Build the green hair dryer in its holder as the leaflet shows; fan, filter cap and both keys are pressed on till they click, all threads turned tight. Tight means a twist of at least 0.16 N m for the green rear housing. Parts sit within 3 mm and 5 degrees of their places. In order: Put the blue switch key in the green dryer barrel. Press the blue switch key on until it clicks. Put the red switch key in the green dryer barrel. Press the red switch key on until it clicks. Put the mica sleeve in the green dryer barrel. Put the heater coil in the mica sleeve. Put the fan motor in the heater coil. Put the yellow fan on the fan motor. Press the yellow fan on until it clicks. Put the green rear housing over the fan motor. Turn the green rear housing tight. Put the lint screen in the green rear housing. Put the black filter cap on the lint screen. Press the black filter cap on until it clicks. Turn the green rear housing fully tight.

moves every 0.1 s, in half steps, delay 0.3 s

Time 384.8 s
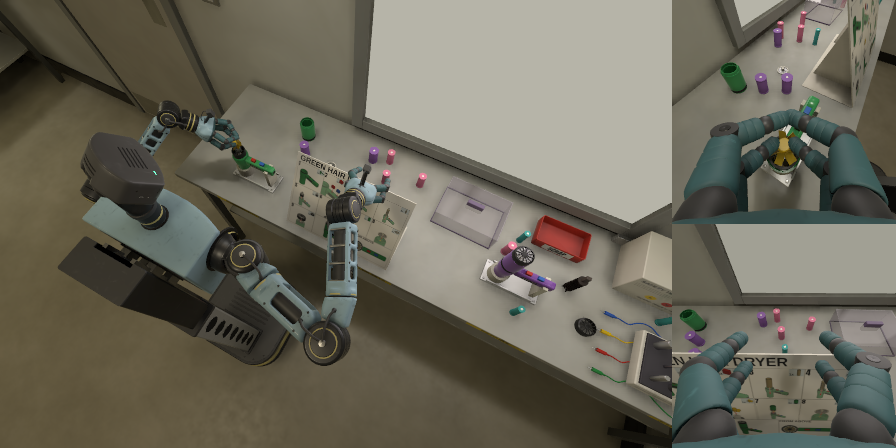C566 R523716387539558572588500453074t519455631i519545631m481545631r481455631e491697272 L407743450579561502502500400000t519507626i519498621m481488630r481512630e310751413

L497498500t500504501i500491503r500506501
L496484499t500499500i500499501m500498500r500502500e508502503
L496472499t500497500m500504500r500495500
L497472498t500496500i500502500r500495500
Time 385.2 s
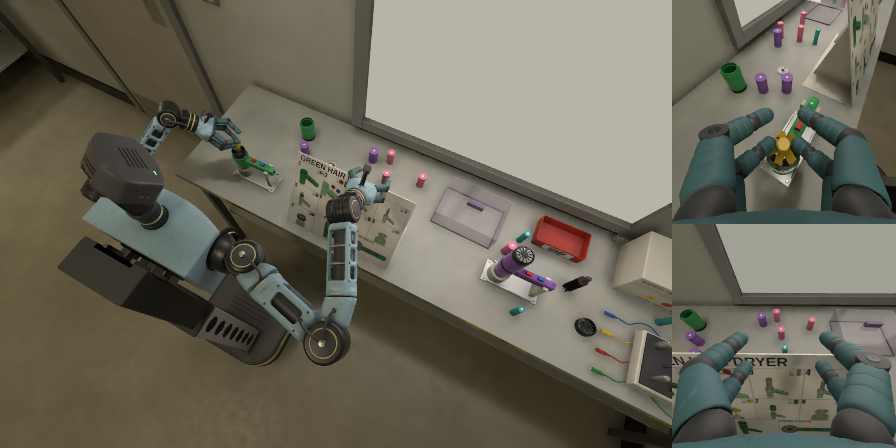C566 R523716387539558572588500453074t519455631i519545631m481545631r481455631e491697272 L407743450579561502502500400027t519523631i519479630m481482631r481518631e310751413

Lt500496500i500502500r500495500
Lt500495500i500503500m500504500r500495500
Lt500495500i500503500m500504500r500495500
Lt500495500i500503500m500504500r500495500
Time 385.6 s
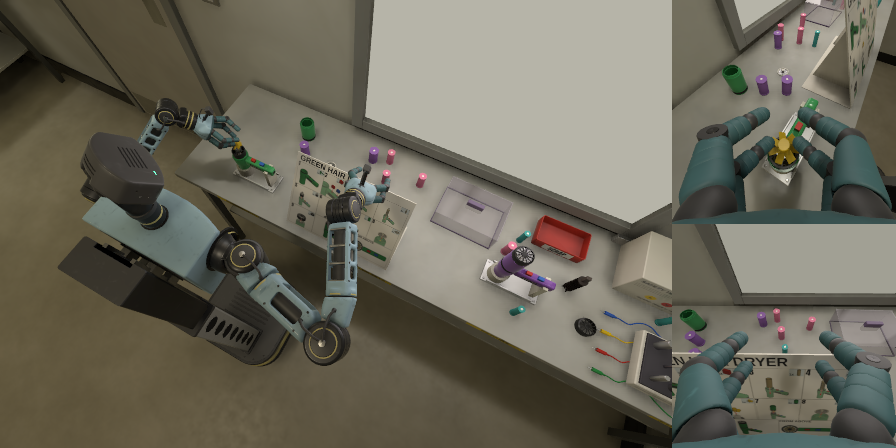C566 R523716387539558572588500453074t519455631i519545631m481545631r481455631e491697272 L407740450579561502502500400027t519521631i519478631m481483631r481517631e311750414

Lt500495500i500498500m500504500r500495500
Lt500495500m500504500r500495500
Lt500494499m500504500r500495500
Lt500494499m500504500r500495500
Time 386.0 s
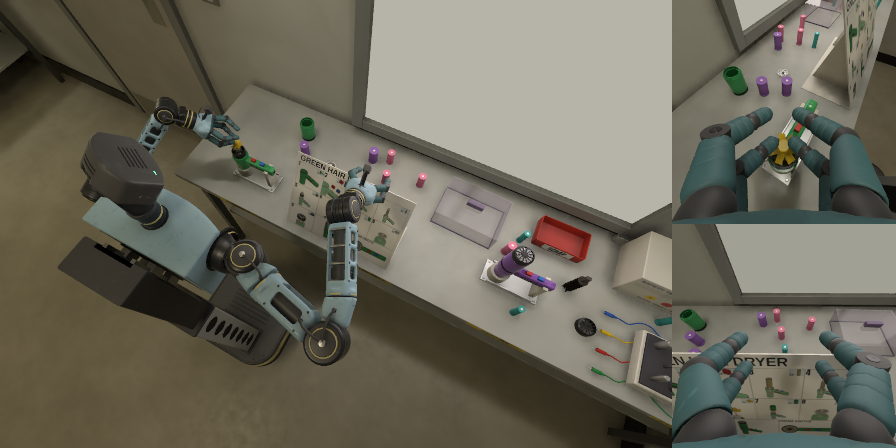C566 R523716387539558572588500453074t519455631i519545631m481545631r481455631e491697272 L407739450579561502502500400018t519515631i519481631m481487631r481512631e311750415

Lt500494500m500504500
Lm500504500
Lt500497499i500507499m500506498r500493497
Lt500487492i500524491m500523487r500476486
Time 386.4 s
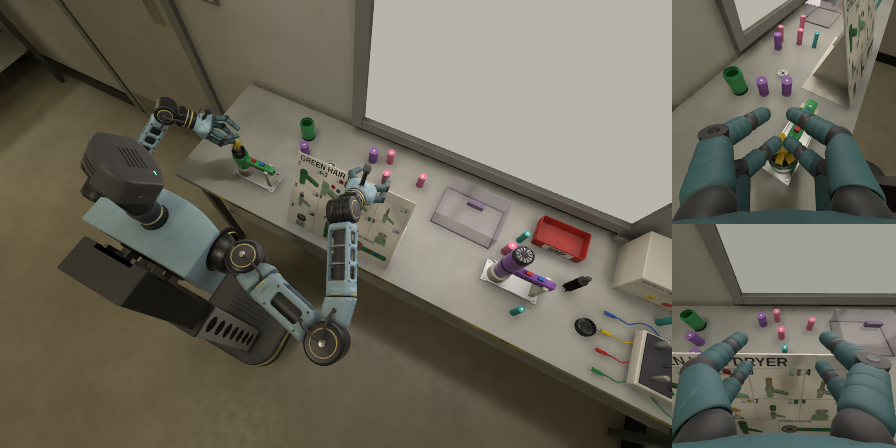C566 R523716387539558572588500453074t519455631i519545631m481545631r481455631e491697272 L407740450579561502502500400014t519509631i519478631m481491631r481506631e311750415

L497500500t500476483i500540477m500537471r500462470
L497508500t500472478i500543467m500544458r500456457
L498516499t500478483i500535473m500541462r500460461
L498522499t500484488i500528481m500535471r500466470
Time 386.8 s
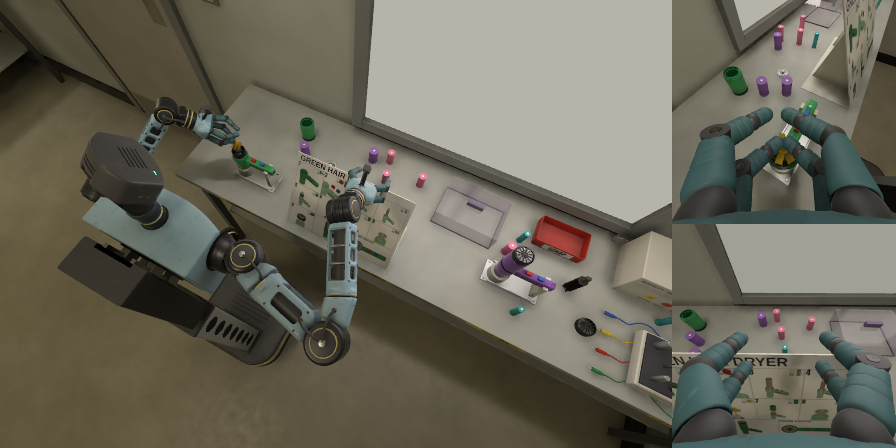C566 R523716387539558572588500453074t519455631i519545631m481545631r481455631e491697272 L407740450579561502502500400001t519502629i519484630m481493631r481504631e311750415

L498522499t500490493i500520488m500528480r500473479
L498522499t500496497i500511494m500519487r500481487
Lt500502500i500501499m500510494r500491494
Lt500507503i500492502m500500499r500500499
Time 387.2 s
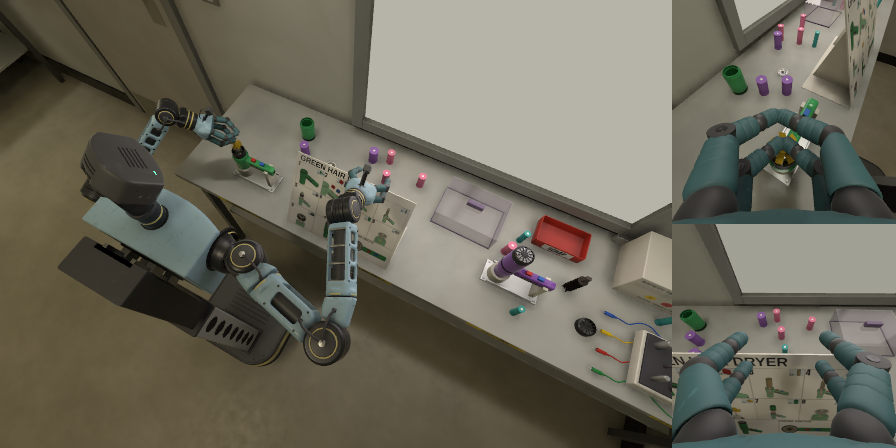C566 R523716387539558572588500453074t519455631i519545631m481545631r481455631e491697272 L407741450580560502502500400000t519499627i519489628m481494630r481503630e311751414

L498518503t500507504i500494504m500494502r500506502
Lt500506503i500494503m500492501r500507503
Lt500502502i500497502m500493501r500508504
Lt500500501i500501501m500495500
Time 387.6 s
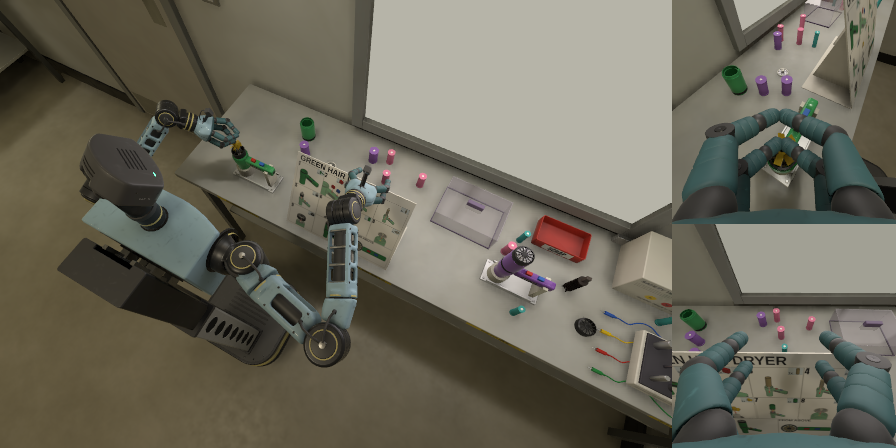C566 R523717386539557572588500453074t519455631i519545631m481545631r481455631e491697272 L407742450580560502502501400000t519502627i519488628m481491630r481503628e310751413

Lt500498500i500502500m500496500r500507504
Lt500498500i500503500m500497500r500511504
R498496503 L498512503i500504500r500510504
R498484503 L498490503t500499500i500504500m500498500
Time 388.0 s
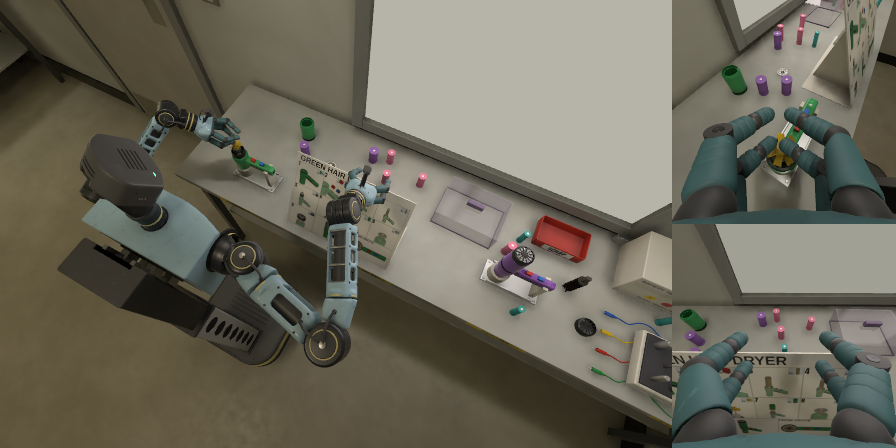C566 R523716386539557572588500453074t519455631i519545631m481545631r481455631e491697272 L407742450580560502502500400008t519508631i519483631m481484631r481502627e310751413

R498466503 L499466504499498502500t500512500i500496500m500499500r500518504
R498448503 L503438510500492500500t500525500i500483500m500488500r500532503
R498438499e513506516 L508414519500484500500t500534500i500471500m500477500r500537501e531472550
R497444498 L515408532499474502500t500527500m500478500r500526500e541466561
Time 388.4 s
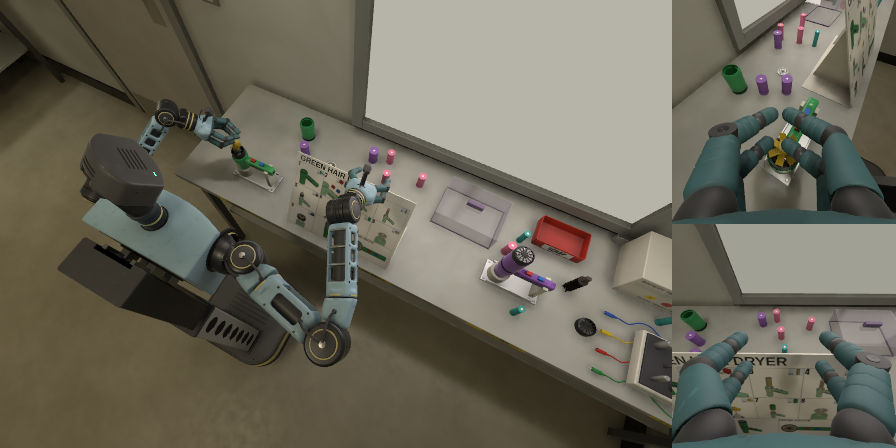C566 R523715386539558572588500453074t519455631i519545631m481545631r481455631e491697272 L407741450579561502502500400002t519506631i519487631m481481631r481507629e311751413

R497456498 L521408545498462503500r500514500e552458567
R498474499 L525410555498456503500r500504500e558450569
L526410561500452503500t500501500m500498500r500500499e562444567
L526410561500452503500i500499500r500499500e566438565
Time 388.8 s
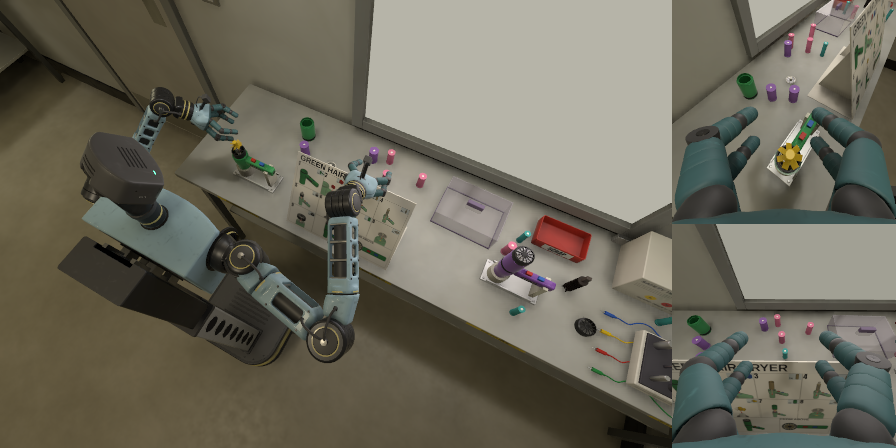C566 R523706387539558572588500453074t519455631i519545631m481545631r481455631e493698274 L409728454578562509512499401060t519539631i519462632m481462632r481541631e315747421

L526408561500450503500e570432560
L527408560499450504500e573424556
L527410560499452504500e575422547
L527412560499452504500e567412541
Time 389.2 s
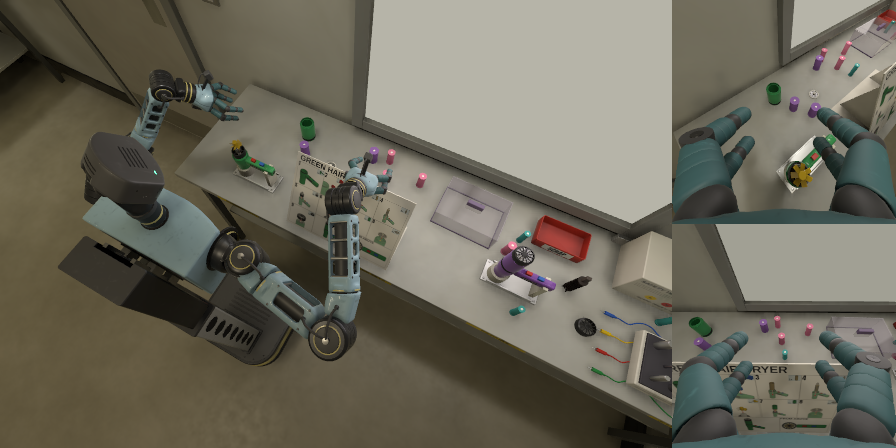C566 R523704387539558572588500453074t519455631i519545631m481545631r481455631e494698275 L413714465572564528538499407067t519542631i519458631m481458631r481542631e325738432

L525418555500456503500e552406534
L520432546500462503500e539414525
L512450533502472501500e523436516
L505470519e511460509
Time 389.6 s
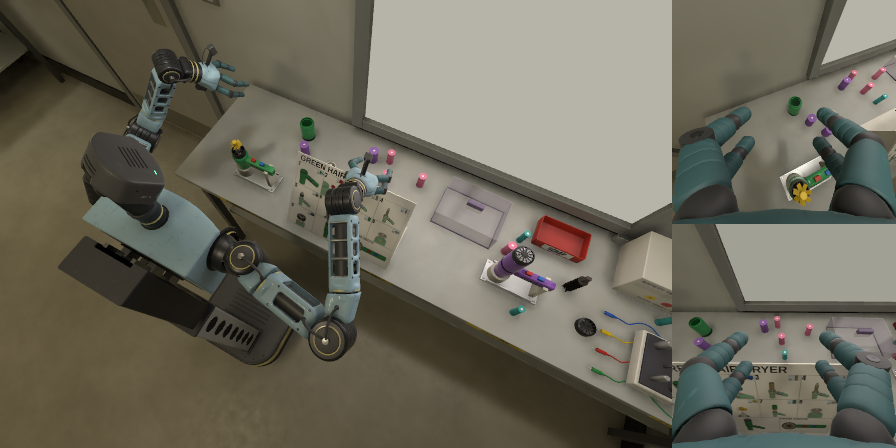C566 R523704387539558572588500453074t519455631i519545631m481545631r481455631e494698275 L418700475559566546561499421067t519542631i519458631m481458631r481542631e337725440

hold
hold
hold
hold
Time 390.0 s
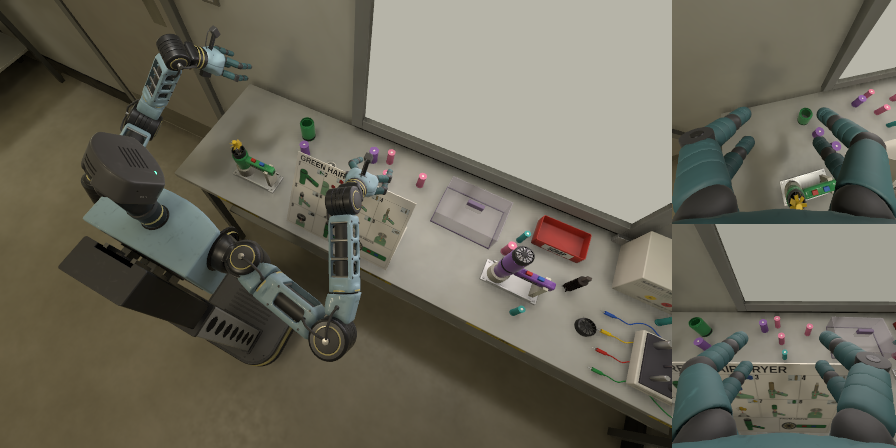C566 R523704387539558572588500453074t519455631i519545631m481545631r481455631e494698275 L421692481551567554573500431067t519542631i519458631m481458631r481542631e343713444

B502497495
B506489483
B512477466
B517466451
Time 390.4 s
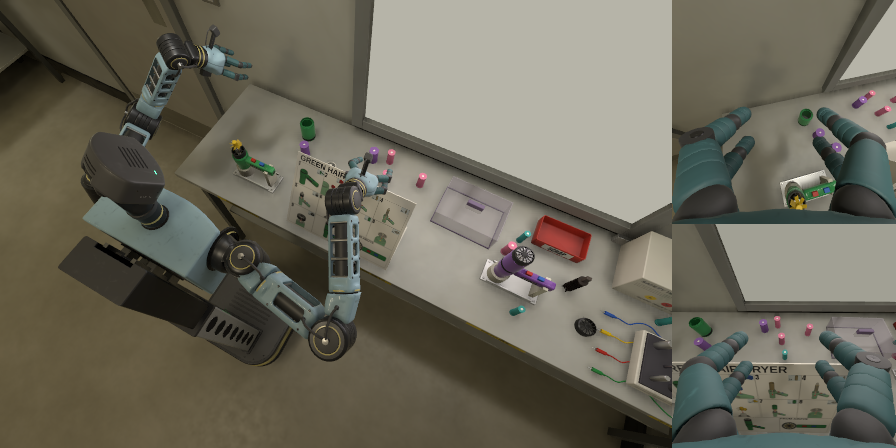C566 R523704387539558572588500453074t519455631i519545631m481545631r481455631e494698275 L421691481551567554573500431067t519542631i519458631m481458631r481542631e342712444

B521458439
B523454432
B524452430
B522454434
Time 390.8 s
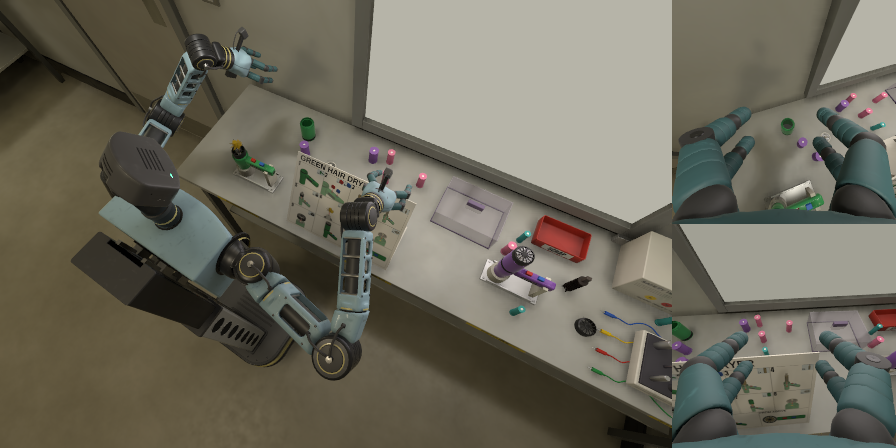C566 R539704371547558567582499443074t519455631i519545631m481545631r481455631e498698266 L448692476557567548565500424067t519542631i519458631m481458631r481542631e362712447

B520460441
B516468452
B511478467
B505489485
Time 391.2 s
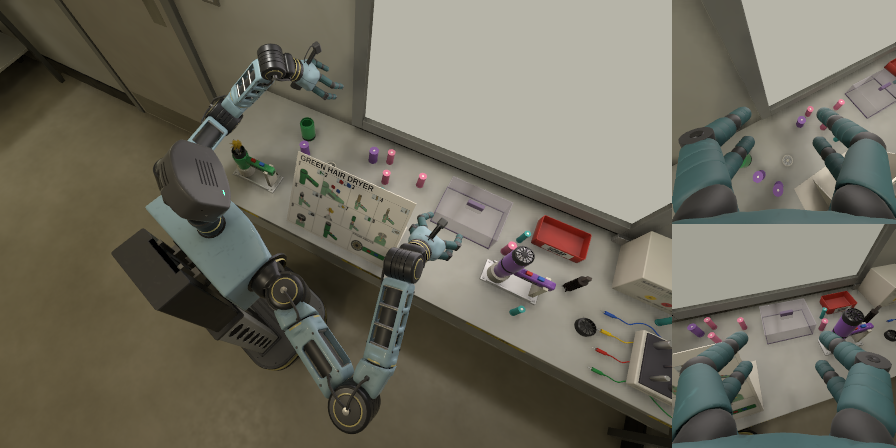C566 R567704336559558557570500428074t519455631i519545631m481545631r481455631e504698242 L499692457565567536548500412067t519542631i519458631m481458631r481542631e407712447

hold
hold
hold
hold
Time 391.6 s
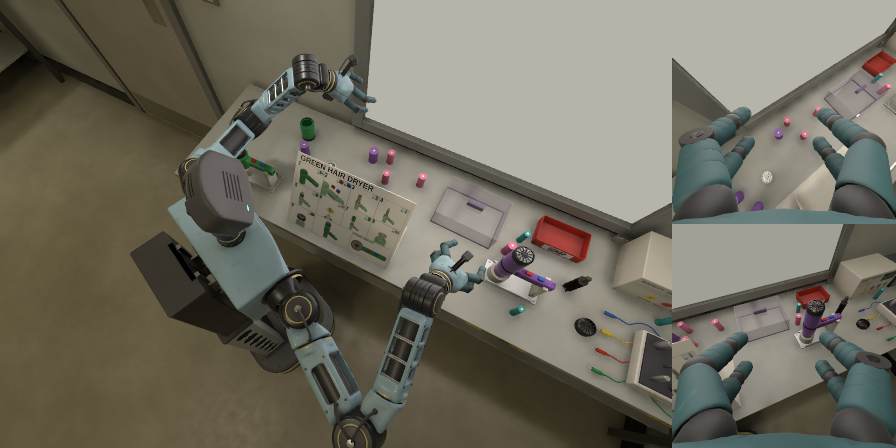C566 R576704320563558552564500423074t519455631i519545631m481545631r481455631e506698229 L517691446568567531541501409067t519542631i519458631m481458631r481542631e430712443

L505500495
hold
hold
hold
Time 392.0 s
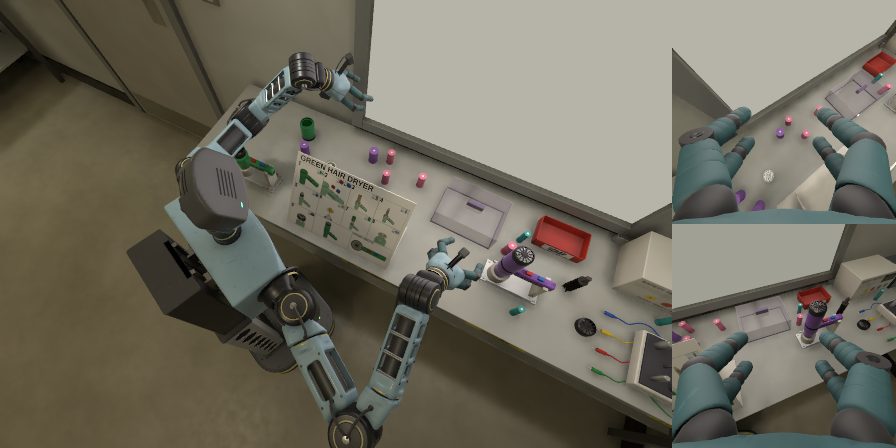C566 R575704321563558552564500423074t519455631i519545631m481545631r481455631e506698229 L516691448568567531541500409067t519542631i519458631m481458631r481542631e429712443

hold
hold
hold
L487514511497496503500
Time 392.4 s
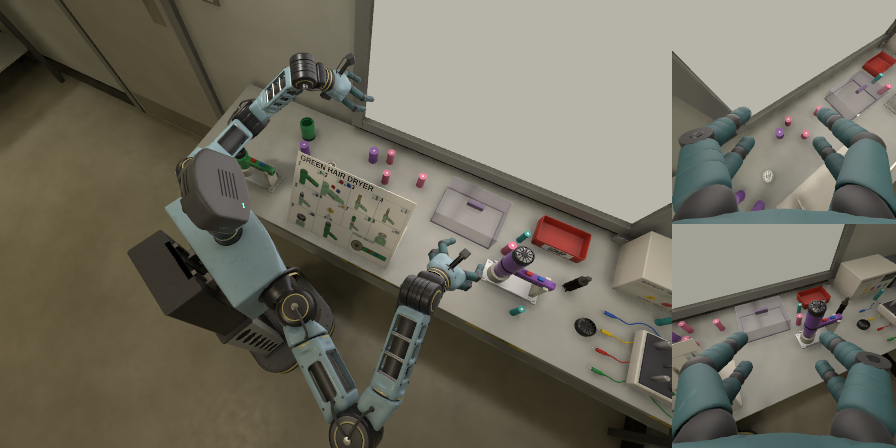C566 R575704321563558552564500423074t519455631i519545631m481545631r481455631e506698229 L516691447568567531541500409067t519542631i519458631m481458631r481542631e429712443

L473534521491490508500e472506511
L455558539484482514500e456506516
L442576550480476519500
L433588558475474522500
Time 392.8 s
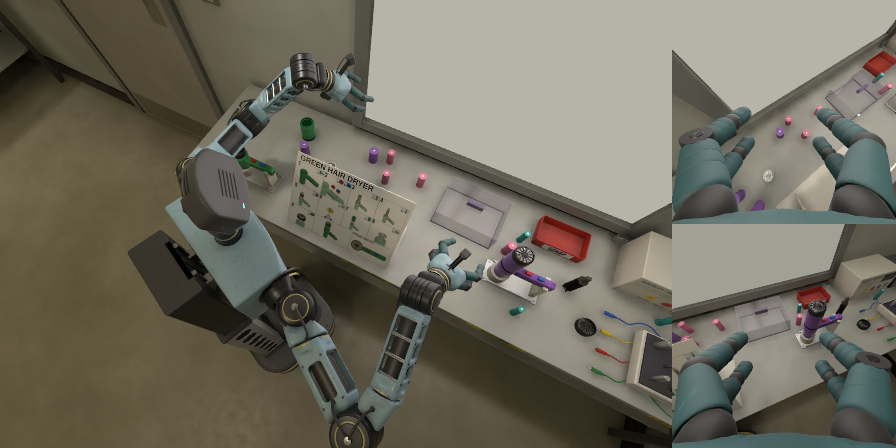C566 R575704321563558552564500423074t519455631i519545631m481545631r481455631e506698229 L516693448567567531542500409067t519542631i519458631m481458631r481542631e429712443

L430592561475472522500e442514515
L432594564475472522500e440510514
L430596563474470524500
L430596563474470524500
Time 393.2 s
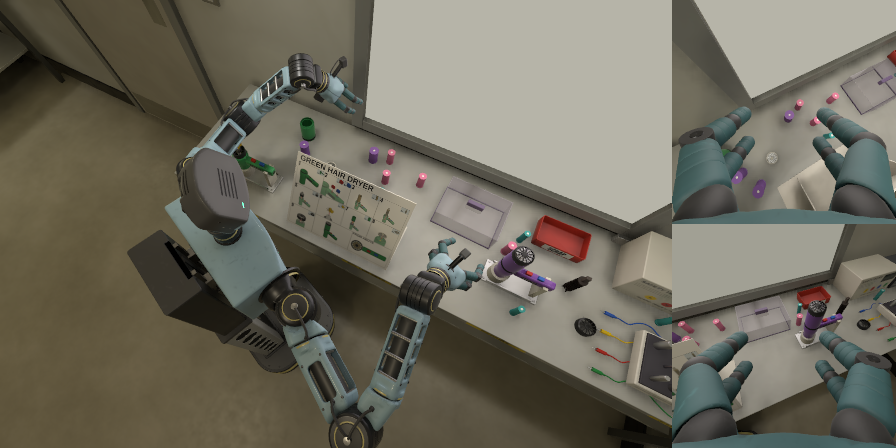C566 R575704321563558552564500423074t519455631i519545631m481545631r481455631e506698229 L507705456556577531553495416067t519542631i519458631m481458631r481542631e422714446

L430596563474470524500
L430596563474472524500
L430596563474472524500
L430596563476472524500
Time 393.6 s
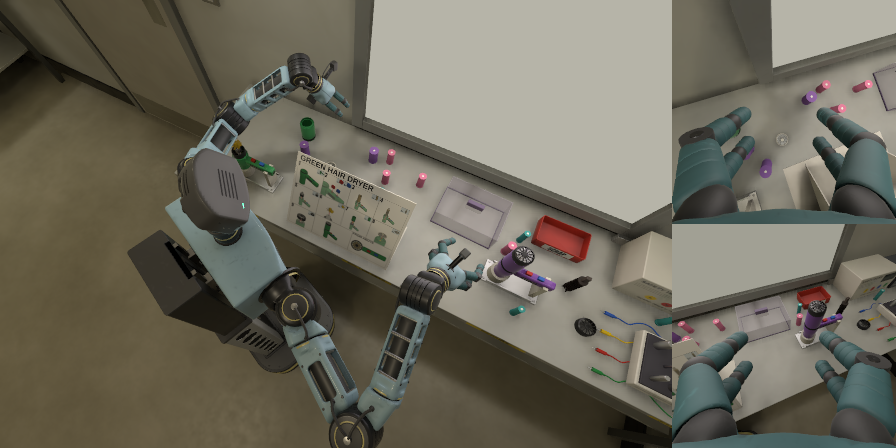C566 R575704321563558552564500423074t519455631i519545631m481545631r481455631e506699229 L496721467540588527568491427067t519542631i519458631m481458631r481542631e412716448

L430596563476470524500
L430596563476470524500
L432594564475470522500
L432592562477472523500
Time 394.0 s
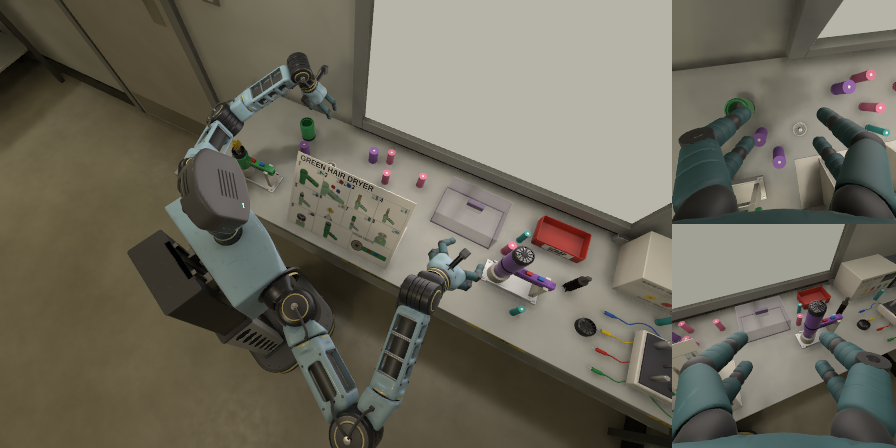C566 R575704321563558552564500423074t519455631i519545631m481545631r481455631e506699229 L484738478523595518580492440067t519542631i519458631m481458631r481542631e406719448

L438588557477474521500
L447572547482478518500
L461554535488484513500
L476530520493490509500
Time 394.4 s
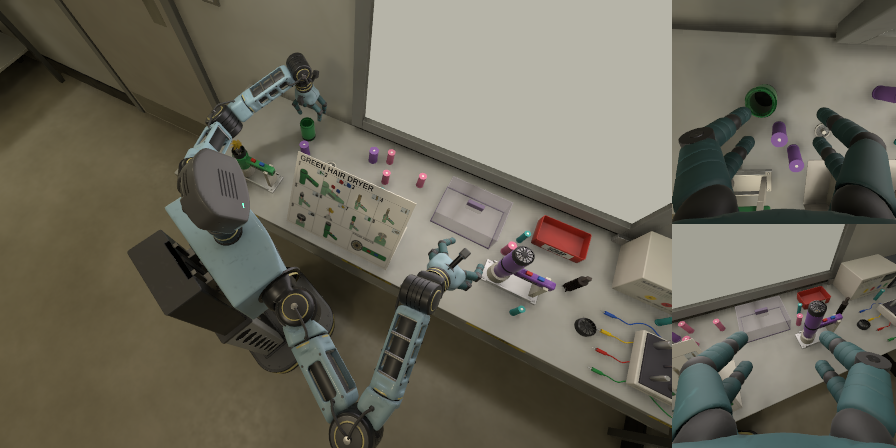C566 R575704321563558552564500423074t519455631i519545631m481545631r481455631e506699229 L473754488508599507589496455067t519542631i519458631m481458631r481542631e405720447

hold
hold
L499500498
hold
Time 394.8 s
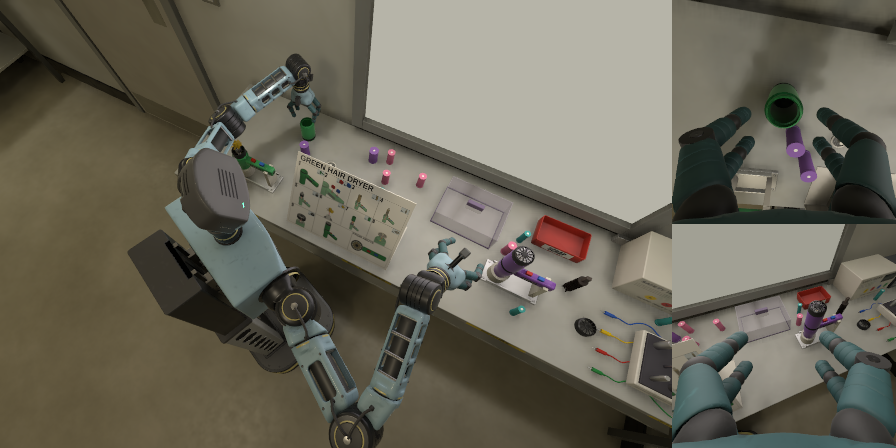C566 R575704321563558552564500423074t519455631i519545631m481545631r481455631e506699229 L467762494500600500593500463067t519542631i519458631m481458631r481542631e407721447

hold
hold
L498498499
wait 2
L501522498
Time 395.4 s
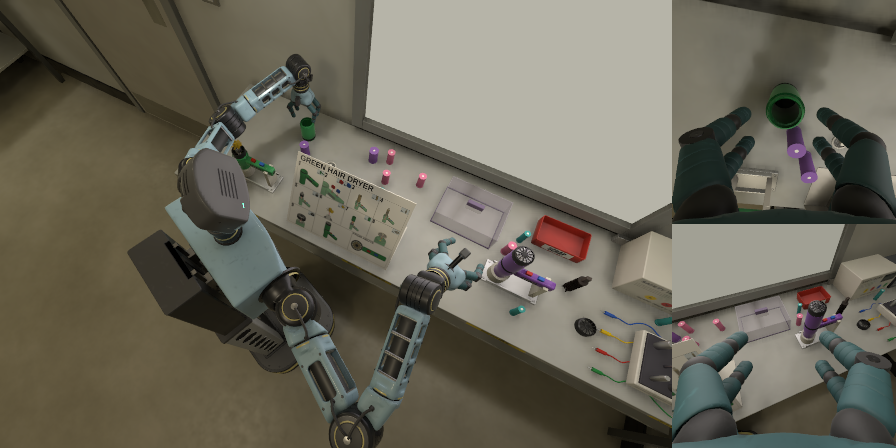C566 R575704321563558552564500423074t519455631i519545631m481545631r481455631e506699229 L467763494500600500593500464067t519542631i519458631m481458631r481542631e408721447

L501544496
L501560496
L501564496e505528489
L501560498
L499556498
L498544499
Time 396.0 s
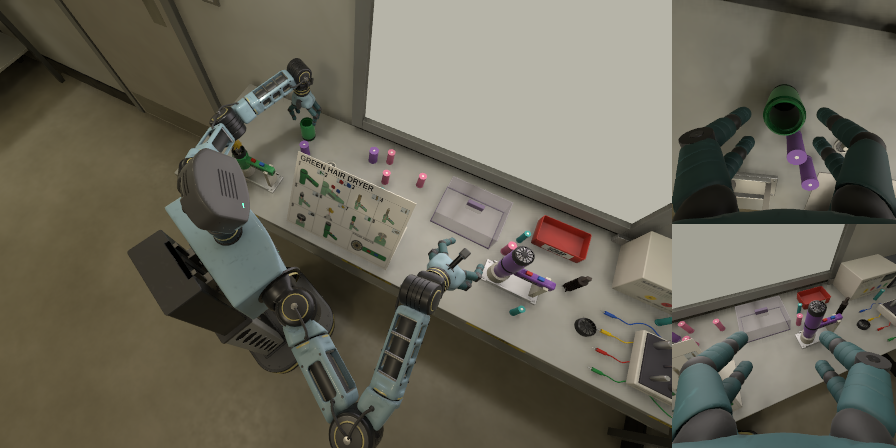C566 R575704321563558552564500423074t519455631i519545631m481545631r481455631e506699229 L467768494500600500593500464067t519542631i519458631m481458631r481542631e408722447

L498532499
L498518499
hold
hold
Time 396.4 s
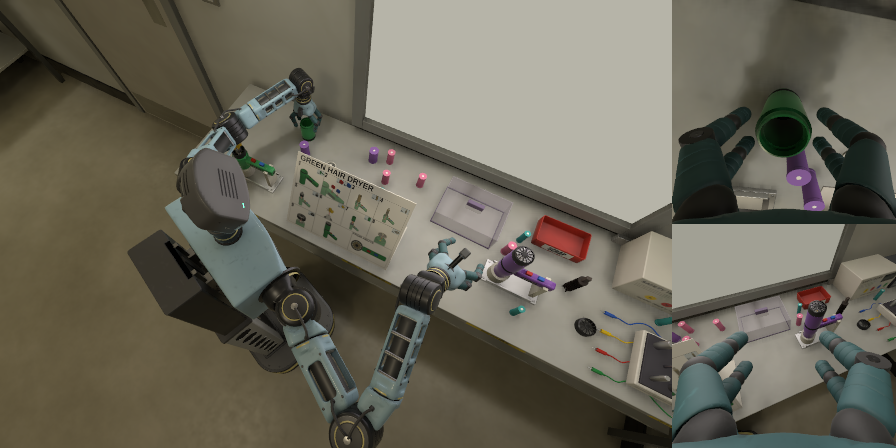C566 R575704321563558552564500423074t519455631i519545631m481545631r481455631e506699229 L467778494500600500593500464067t519542631i519458631m481458631r481542631e408726445

Lt500495500i500506500m500505500r500495500
Lt500489500i500512500m500511500r500489500
Lt500488500m500511500r500488500
Lt500488500i500512500m500512500r500488500
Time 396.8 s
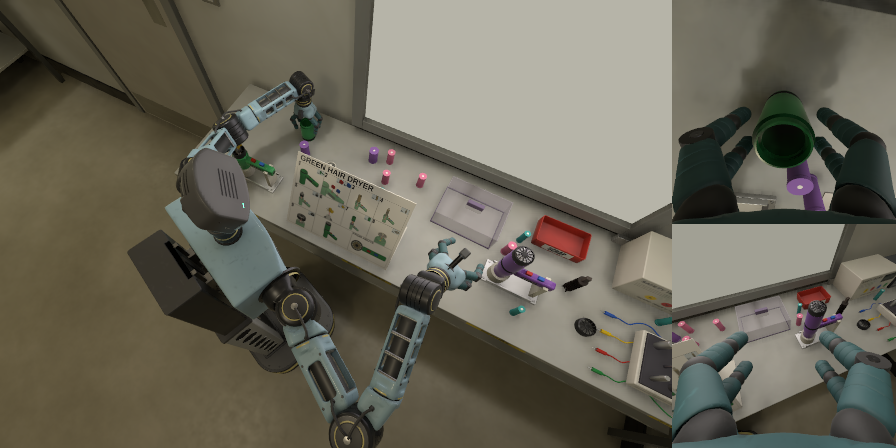C566 R575704321563558552564500423074t519455631i519545631m481545631r481455631e506699229 L467780494500600500593500464067t519542631i519458631m481458631r481542631e408727445

Lt500496499i500507499m500507499r500494499
Lt500484496i500525493m500525493r500476493
Lt500472489i500542481m500542481r500458481
Lt500466485i500548473m500549473r500451473
